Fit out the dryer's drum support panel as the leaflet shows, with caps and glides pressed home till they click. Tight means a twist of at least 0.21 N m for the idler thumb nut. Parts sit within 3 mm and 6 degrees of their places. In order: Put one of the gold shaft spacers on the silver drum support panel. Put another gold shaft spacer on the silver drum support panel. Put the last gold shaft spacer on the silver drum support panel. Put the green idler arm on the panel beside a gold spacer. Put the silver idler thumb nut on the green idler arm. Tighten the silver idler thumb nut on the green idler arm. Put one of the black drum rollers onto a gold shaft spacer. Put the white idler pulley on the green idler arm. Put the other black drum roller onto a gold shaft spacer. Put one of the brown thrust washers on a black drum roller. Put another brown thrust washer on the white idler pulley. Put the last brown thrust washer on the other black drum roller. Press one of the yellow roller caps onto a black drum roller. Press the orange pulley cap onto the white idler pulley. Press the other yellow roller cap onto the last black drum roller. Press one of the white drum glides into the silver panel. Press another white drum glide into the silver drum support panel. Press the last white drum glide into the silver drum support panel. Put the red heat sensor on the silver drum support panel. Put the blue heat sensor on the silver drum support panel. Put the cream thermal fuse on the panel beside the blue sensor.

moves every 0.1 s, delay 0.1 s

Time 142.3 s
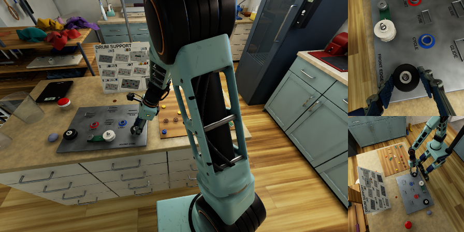C548 R452639354453588493486500599056e503512302

hold
hold
hold
hold
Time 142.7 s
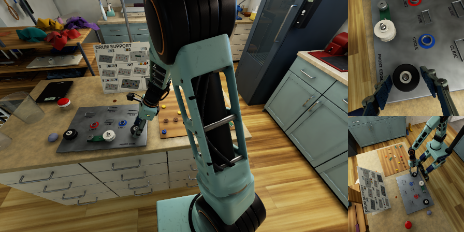C548 R452639354453588493486500599068e503512302

R500495500
R500488500500500500474
R507479504
R515474509
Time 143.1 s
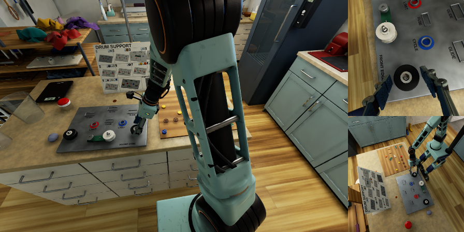C548 R452635354453588493486500599064e504511301

R527479516
R537489522
R541497524e506505512
R542500525
